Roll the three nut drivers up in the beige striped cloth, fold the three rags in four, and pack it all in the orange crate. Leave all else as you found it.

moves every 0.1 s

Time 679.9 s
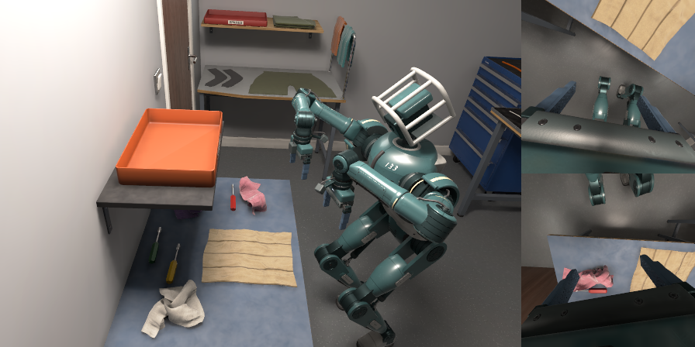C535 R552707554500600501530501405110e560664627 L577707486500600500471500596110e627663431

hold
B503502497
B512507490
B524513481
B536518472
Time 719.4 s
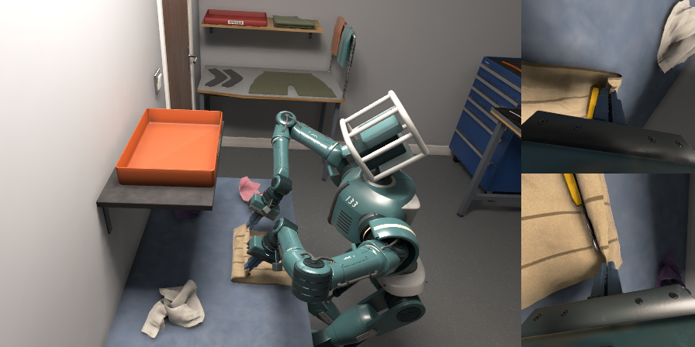C535 R506748515450586493413450503002e539675589 L507747462450587506413450496003e542673389

L500500500
hold
hold
R504504500500500502500 L504504500500500502500
R509509500499500504500 L509508500500500504500
R511510500500500505500 L511510501500500505500
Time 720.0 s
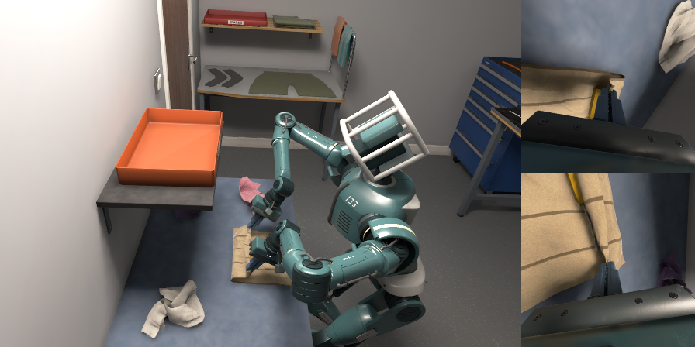C535 R508750514448585493415448503002e538676589 L509748462448585506415448496003e541675389

R510509501500500505500 L510509501500500505500
R508509500500500503500 L509509500500500503500e496504506
R507508501500501502500 L507508500500499502500
R506507500 L505507500
R504506500 L504506500
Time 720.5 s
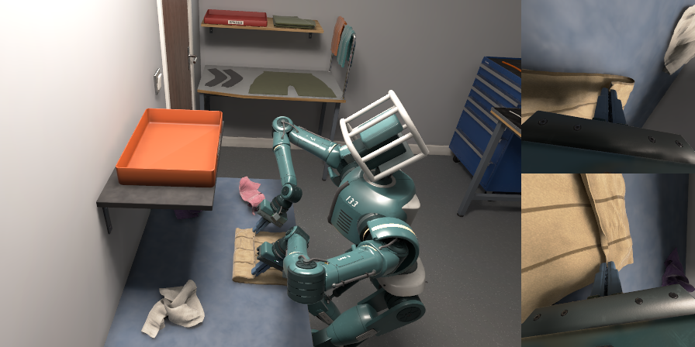C535 R513754515443582493418443504002e536680587 L513753462443582505418443495003e539678391

L502503500
L501501500
hold
hold
hold
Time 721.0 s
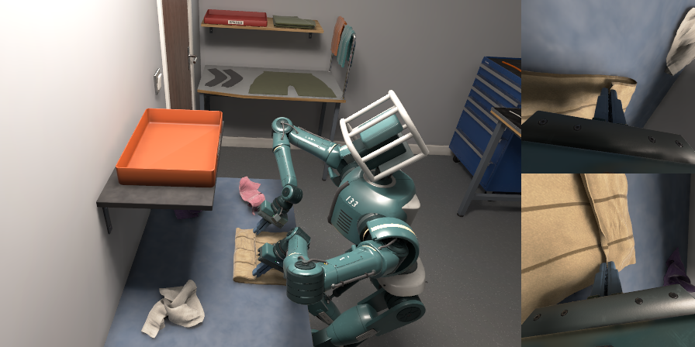C535 R513755515443582493418443504002e536681587 L514754462443582505418443495003e539678391

R502503500 L502503500
R504506500 L503506500
R504506500 L503506500
R502505500 L503504500
L502502500
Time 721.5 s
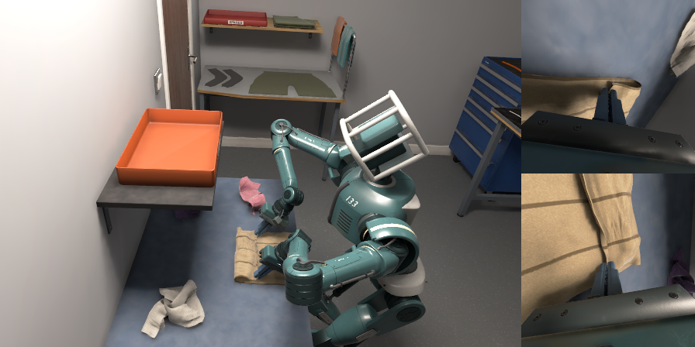C535 R515758515443582493418443504002e535683587 L515756462443582505418443495003e538680392

hold
hold
R500500500500500500520 L500500500500501500519
hold
hold
hold
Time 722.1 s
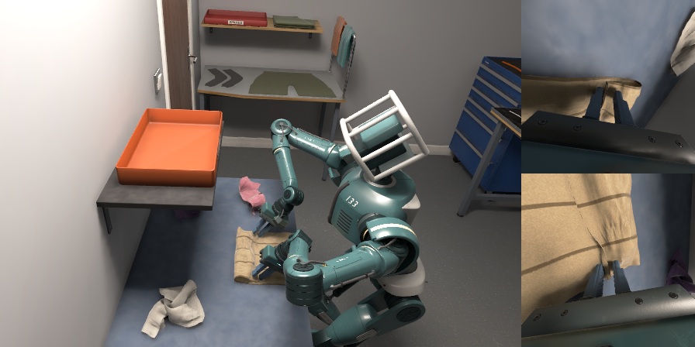C535 R514757514442581493418443504021e535682587 L515756462443582506418443496021e539680391

hold
hold
hold
R507497501 L505495500
R513491501 L511489500
R515487500500499497500e503488500 L514486501500500497500
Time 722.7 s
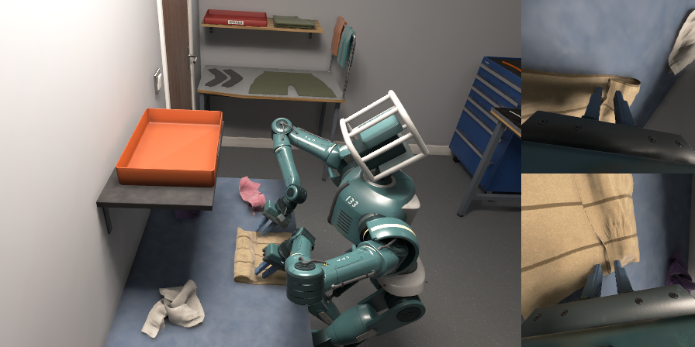C535 R518754515444582493417444503022e536682587 L518753462444582506417444496022e539679391

R516488499500499494500 L515487500500500494500
R517490499500500491500 L516489500500500491500
R519491500500499489504 L519492500500500489504
R520492500500499488500 L520493500500501488500
R520495499501499487505 L520494500500501487506e507491495
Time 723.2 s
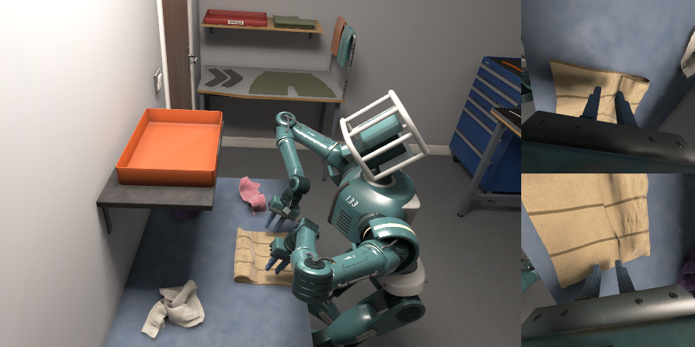C535 R528749514461592493408461502029e538676589 L528748462460592506408461497029e542673389

R521497498501499487500 L521496499500501487500e506492496
R522498499500499488503 L522498499500501488504e504497496
R522500499500499488500 L522500499500501488500e503500496
R521502499500500488503 L522502499501500488503e503502497
R521503499500500488500 L521503499501500488500e503501496
